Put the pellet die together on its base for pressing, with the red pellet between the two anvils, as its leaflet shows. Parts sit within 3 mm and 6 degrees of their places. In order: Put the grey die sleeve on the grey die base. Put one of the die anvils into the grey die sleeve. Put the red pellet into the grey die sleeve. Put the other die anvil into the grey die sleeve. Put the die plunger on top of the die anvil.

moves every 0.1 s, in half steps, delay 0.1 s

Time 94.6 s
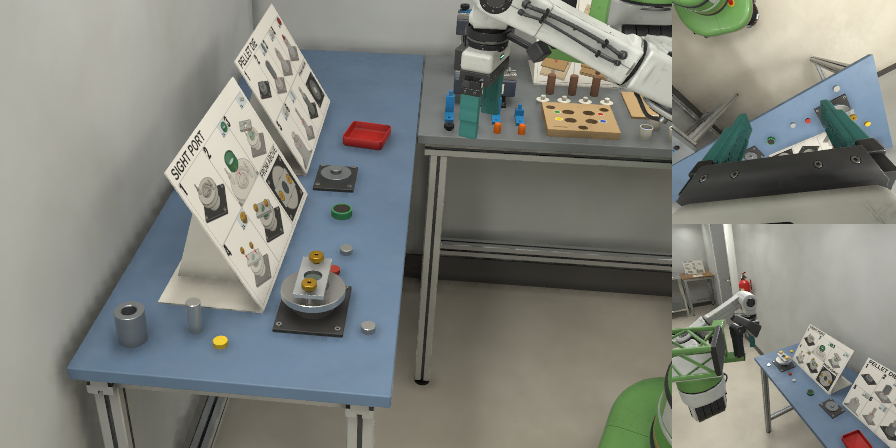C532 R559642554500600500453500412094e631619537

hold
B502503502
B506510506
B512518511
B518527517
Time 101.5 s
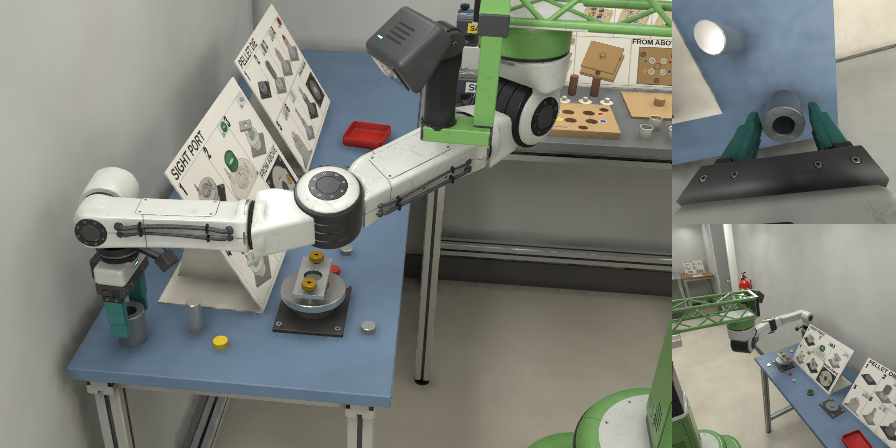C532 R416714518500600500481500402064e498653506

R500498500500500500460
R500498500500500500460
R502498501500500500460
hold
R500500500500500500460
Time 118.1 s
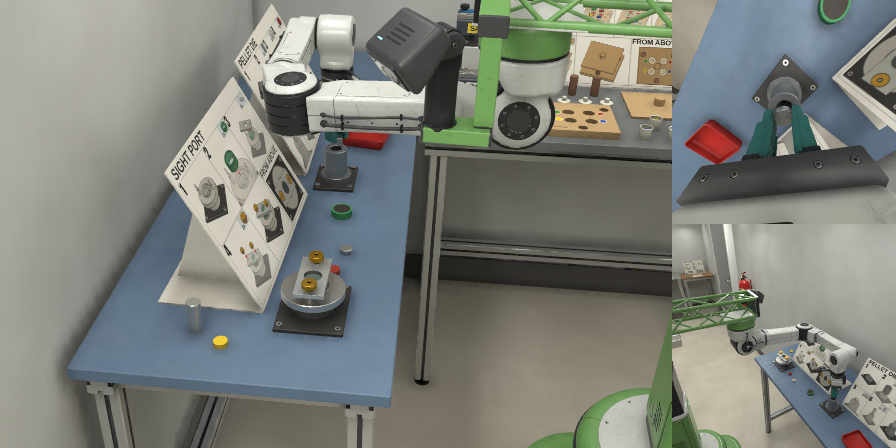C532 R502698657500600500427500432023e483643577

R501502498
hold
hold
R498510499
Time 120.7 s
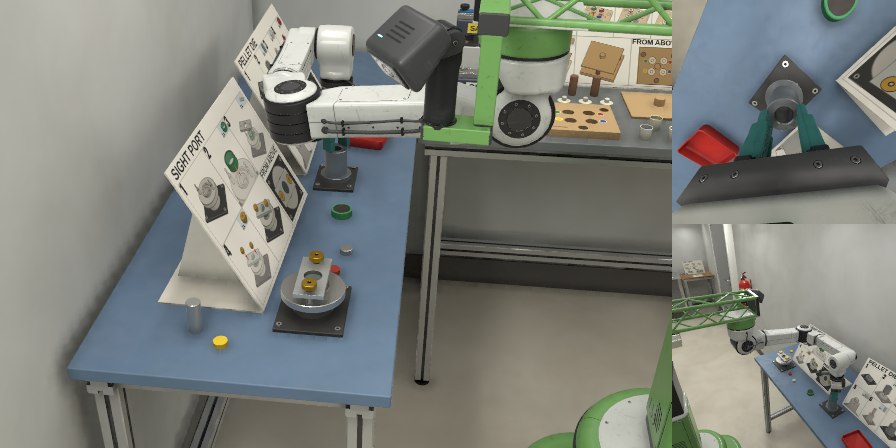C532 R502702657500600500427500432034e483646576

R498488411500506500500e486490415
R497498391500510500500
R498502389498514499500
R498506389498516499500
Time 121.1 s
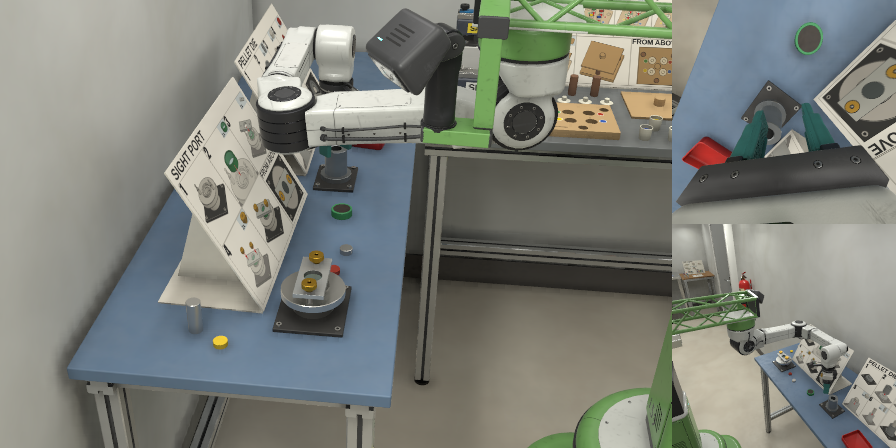C532 R501698640500600501424500435048e481644560

R498506389498516499500e511502389
R496506388500514500500e520498384
R496506388500514500500e529500379
R498508387498514499500e537502385
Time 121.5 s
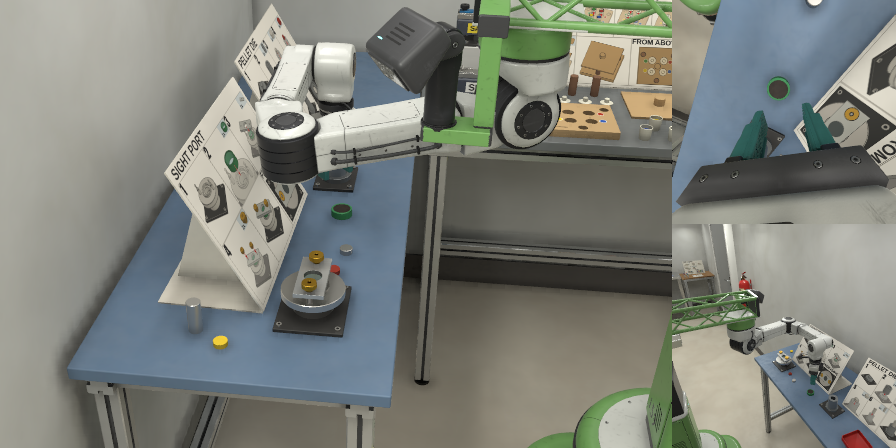C532 R501699617500600501418500443048e483645536

R498506389498514499500e546500385
R496506388498514499500e557502385
R496508388498516499500
R497512391498516499500e578516386
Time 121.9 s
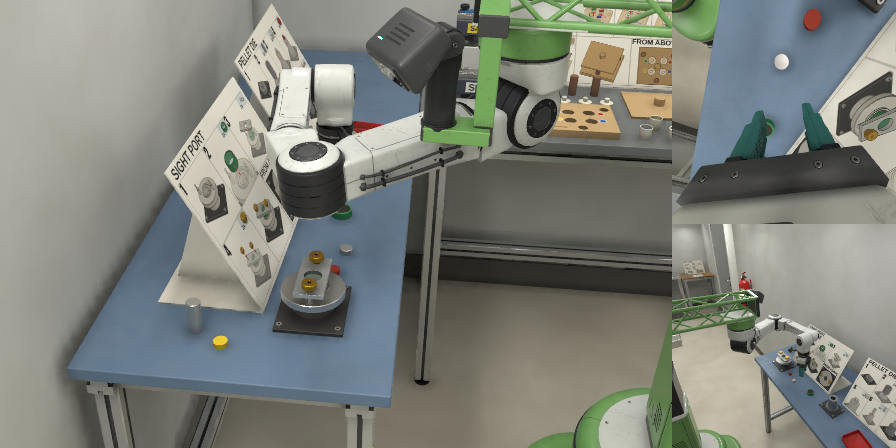C532 R500701594500600500412500452048e493645511

R498518394500514500500
R498532407500510500500
R499542425498508499500
R497544457
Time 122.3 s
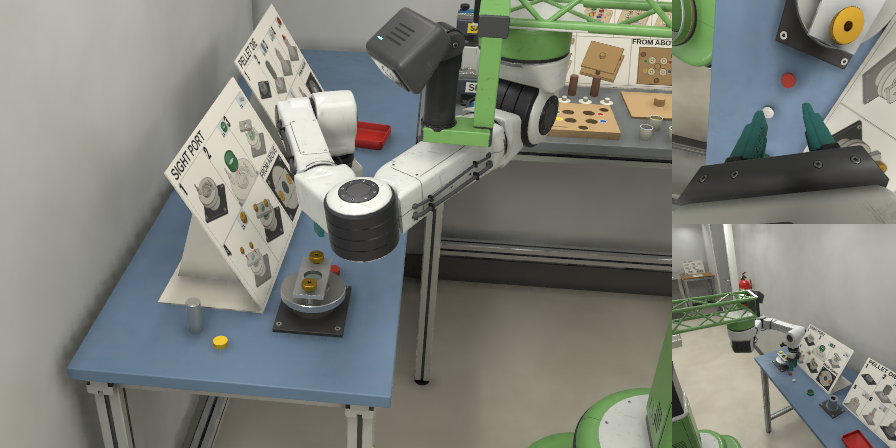C532 R500705572500600501408500461048e511649489

R499536484
R501520498
hold
R500500500
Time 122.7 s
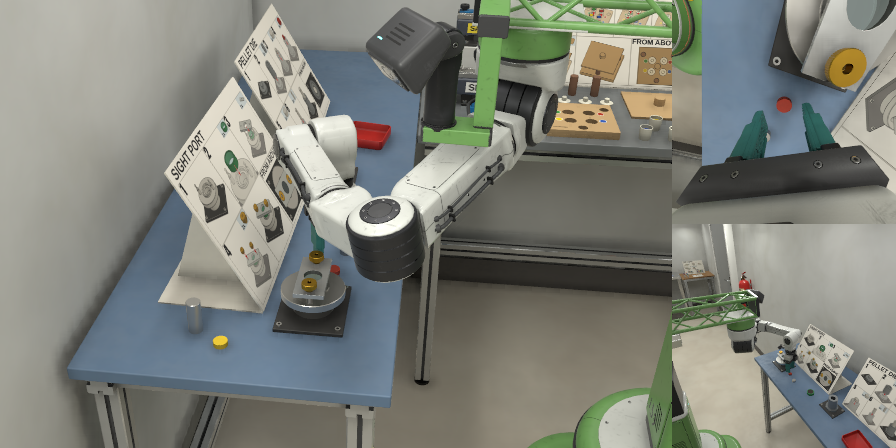C532 R500713566501600500407500463048e517653485

hold
R500502500500500500490
R500520500
R500538500
R499542502
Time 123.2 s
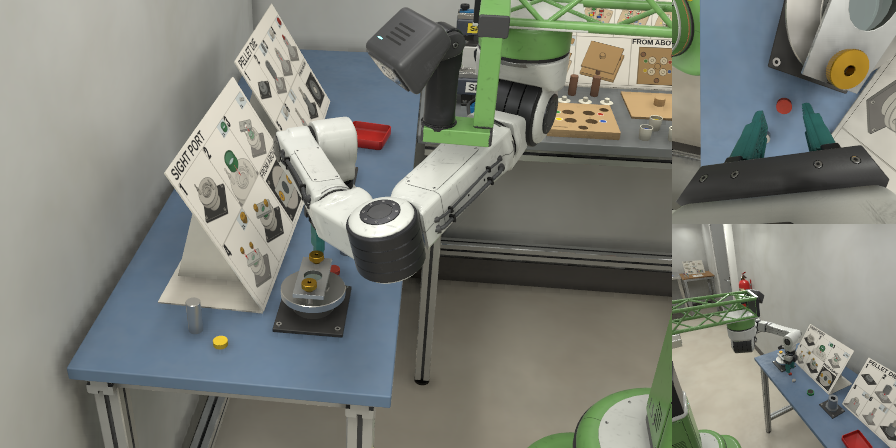C532 R500715566500600500407500463048e517654485

R500532500
R500518500
hold
hold
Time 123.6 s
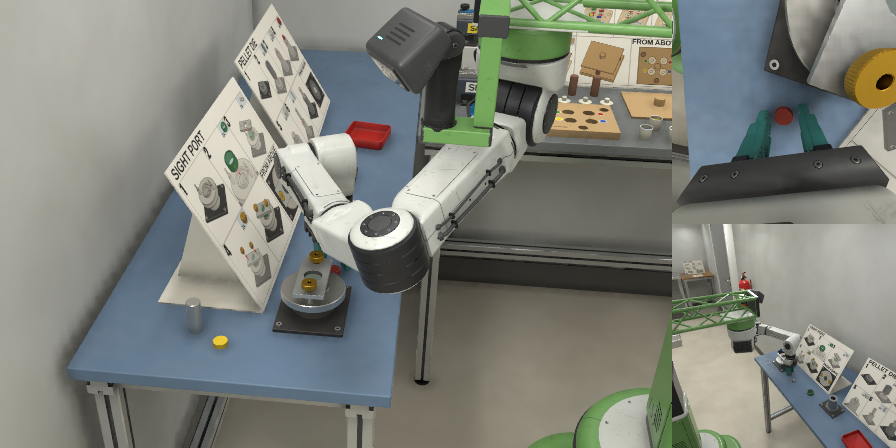C532 R500722566501600500407500463038e518658486

hold
R500498500499500502462
hold
hold
hold
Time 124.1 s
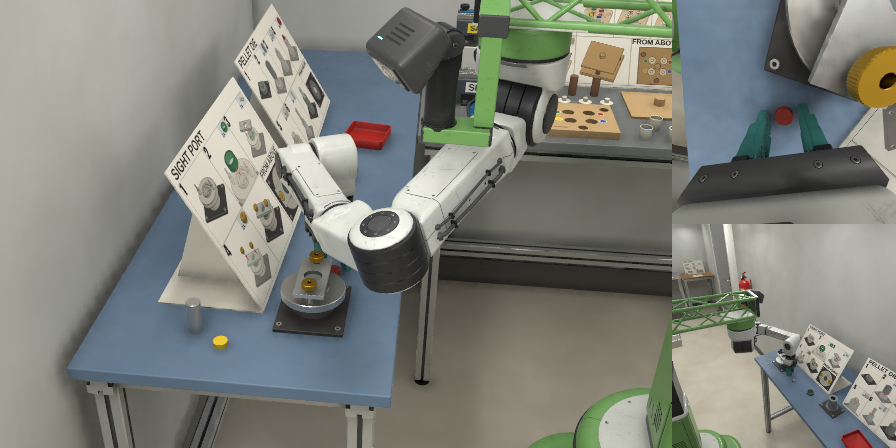C532 R500722566500600500407500463038e518658486

hold
hold
hold
hold
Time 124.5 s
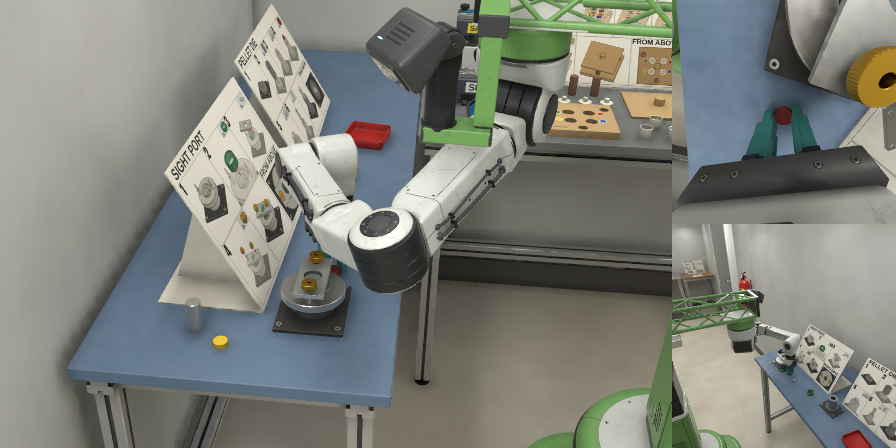C532 R500721566500600500407500463023e518658486

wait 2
R500480500
R501458503e491470496
R501430512500502500500
R502412525
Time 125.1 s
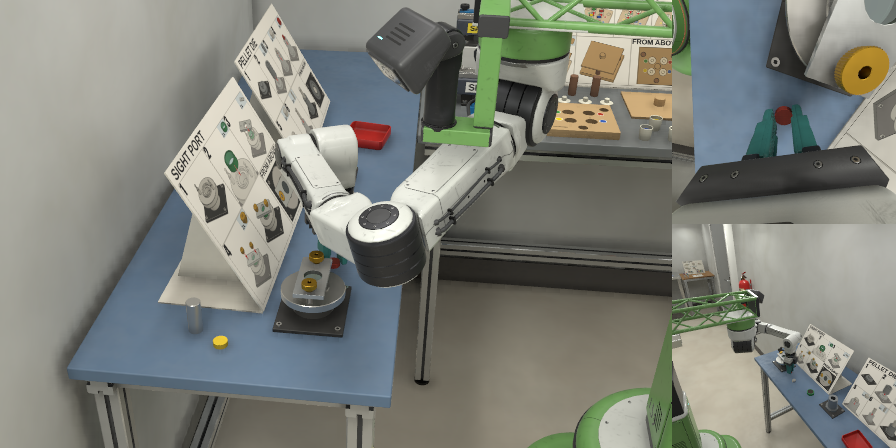C532 R500716566499600500407499463023e517655486

R503412547501502498500
R504426570501504498500e432480563
R503448591500504500500
R504466603500504500500
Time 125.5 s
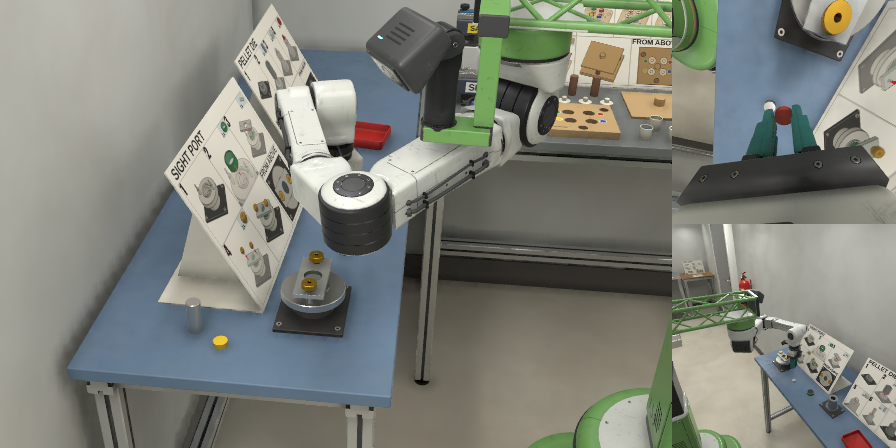C532 R500699578500600500406500465023e507647493

R504482607500506500500
R504492607
R505496610502504501500e445494616
R505496610502504501500e455492618
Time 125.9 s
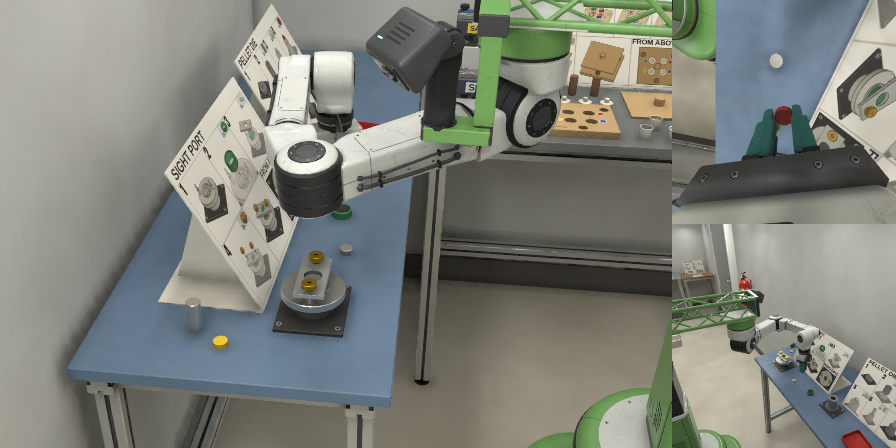C532 R500695600500600499405500468023e491646516

R503496609502504501500e465494616
R503496609502504501500e474494616
R503496609500504500500e481494614
R503496609500504500500e488492609
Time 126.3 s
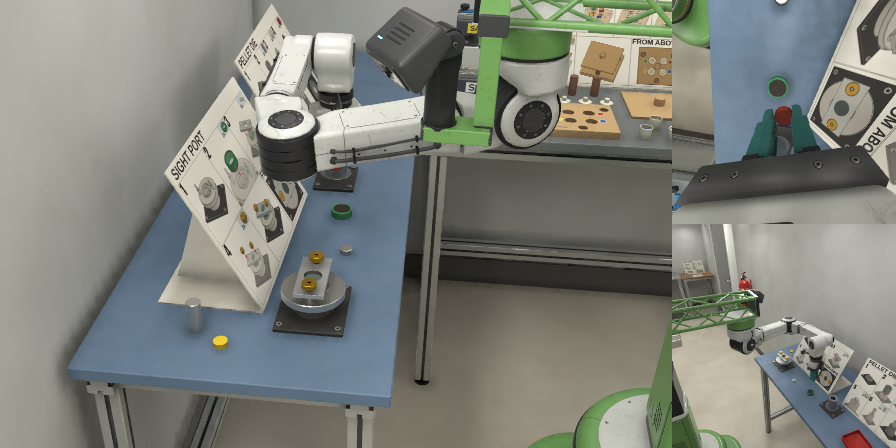C532 R501695623500600500404500471023e482644541

R504496607502506501500e496494606
R504496607e502492602
R505502601502504501500e508492598
R503506589
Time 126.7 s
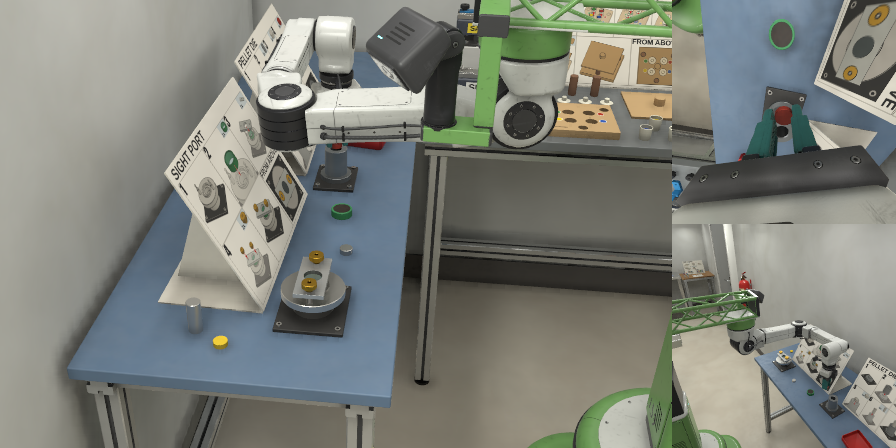C532 R502694646500600500403500474023e481643564

R502516558
R500520529
R499516508
R499506502
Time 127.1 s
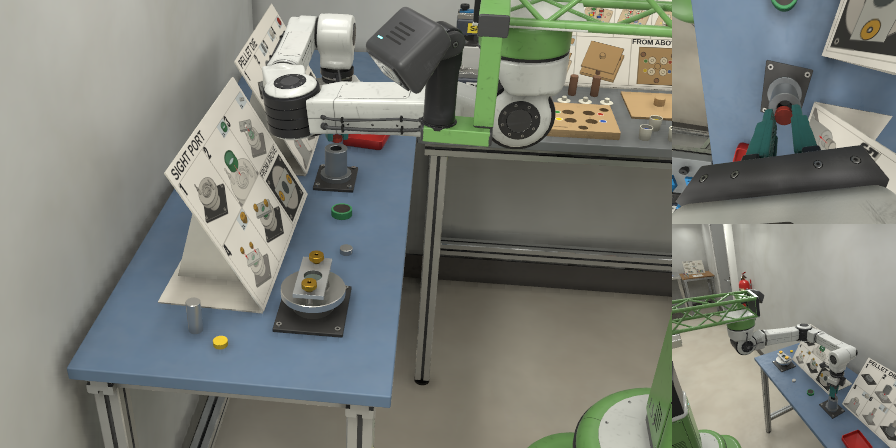C532 R502697657500600500403500475023e483643577

hold
hold
R500508500
R498518499
R498522499
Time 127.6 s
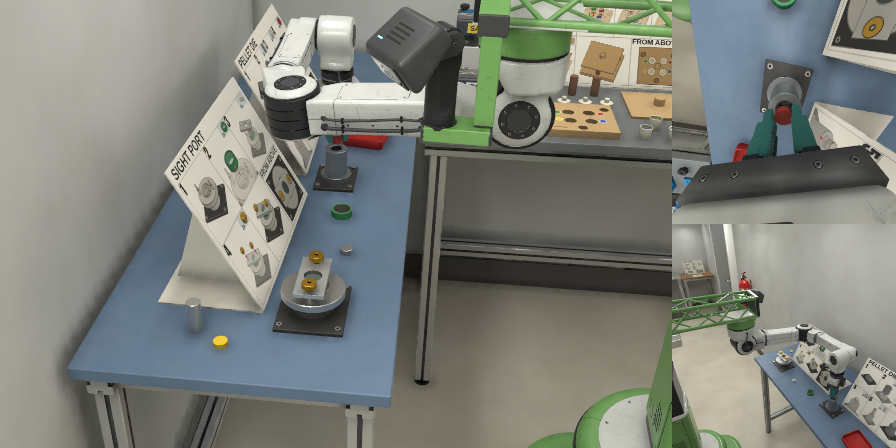C532 R502698657500600500403500475023e483644577

R500516500
R500512500
R500510500
hold
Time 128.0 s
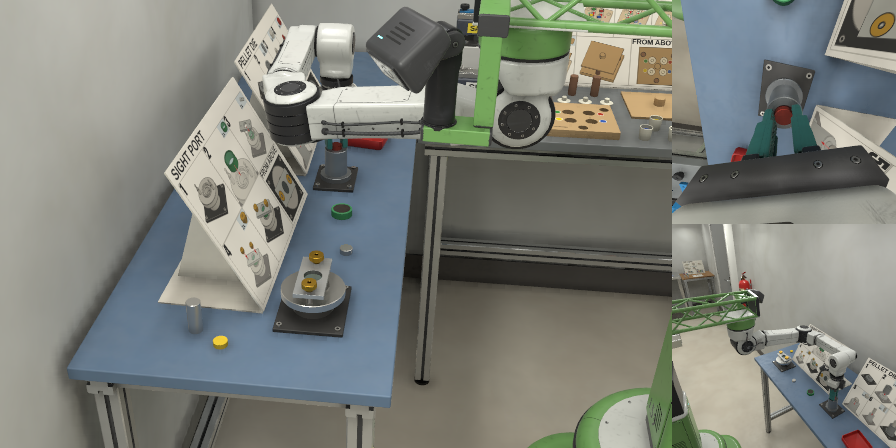C532 R502702657500600500403500475023e483647577

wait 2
R501498498500500500511
hold
R500500500
hold
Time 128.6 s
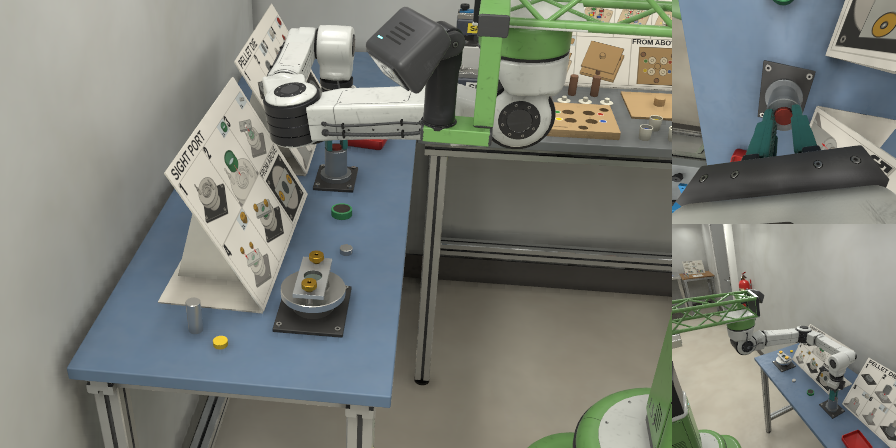C532 R502703657500600500403500475023e483647576

hold
hold
hold
hold
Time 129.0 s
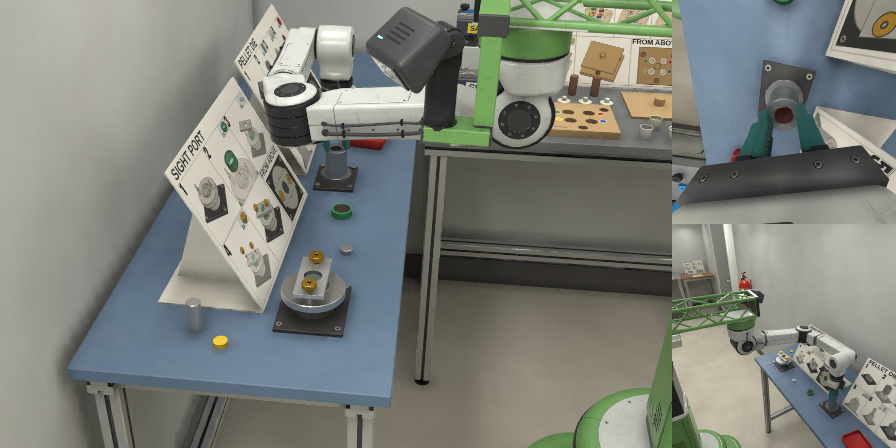C532 R502703657500600500403500475034e483647576

hold
R501484494
R502470481500500500514
R503472449500502500500
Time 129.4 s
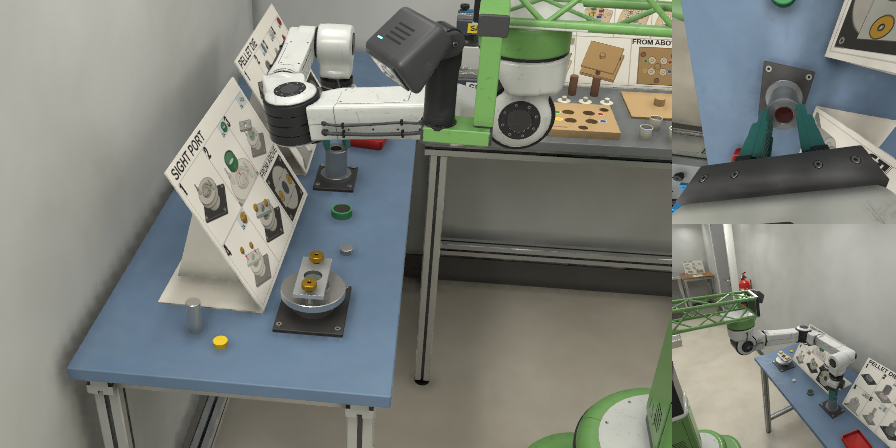C532 R502701656500600500403500475034e483647576

R504486418e487492422
R504498399500504500500e490498405
R506504395498506499500e495506399
R506508395498506499500e502506400
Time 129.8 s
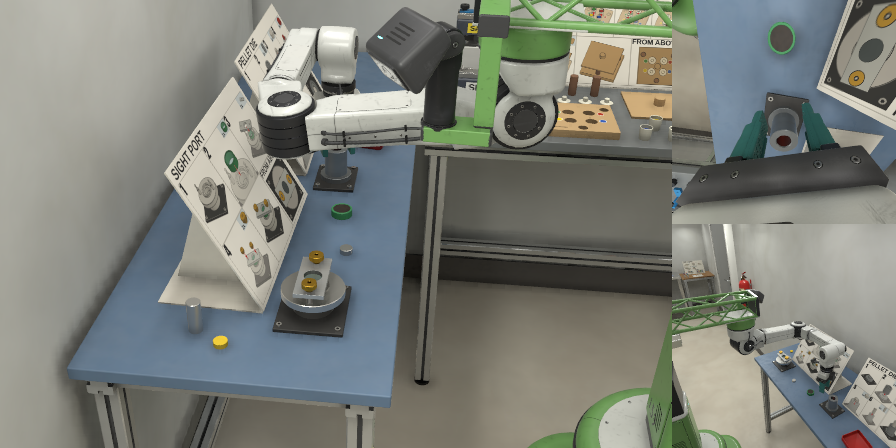C532 R503699639500600501403500477048e481645562

R506508395498506499500
R506508395500506500500
R506508395500506500500
R507508393498506499500
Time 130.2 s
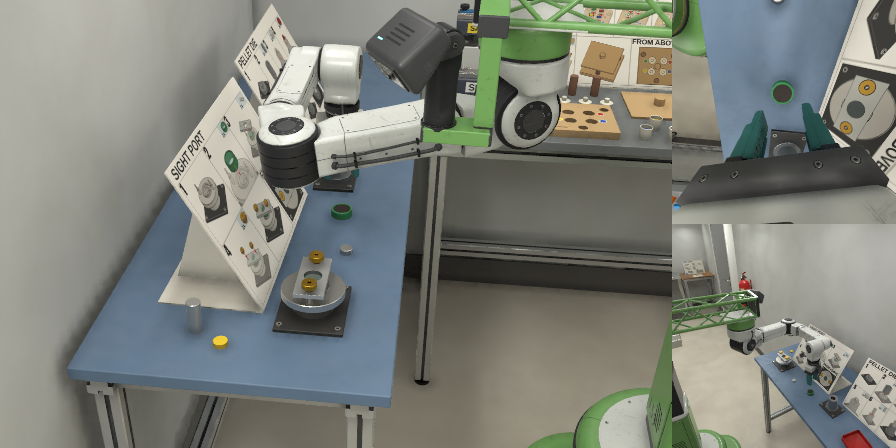C532 R504700617499600501402500482048e483647540

R506508395498506499500e538502388
R506512395498506499500e547498387
R504518399e555504393
R504532414498504499500e556514407
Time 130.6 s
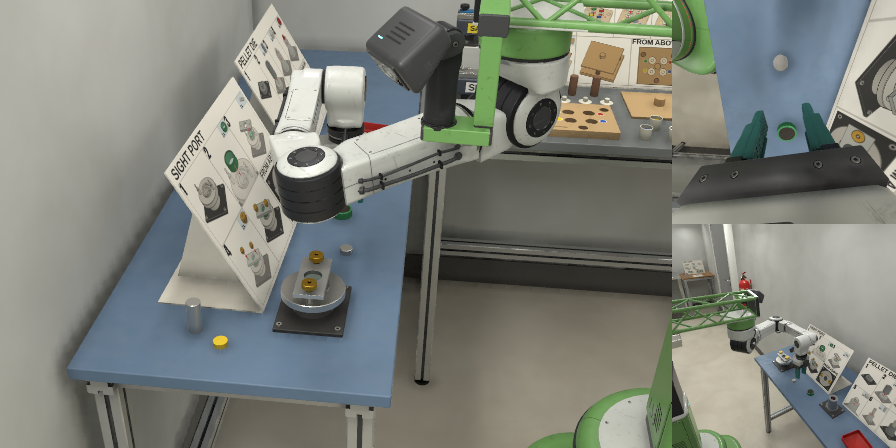C532 R505703595500600500401500486048e491648516

R504542434e550518428
R502542461500502500500
R502532486
R501518498
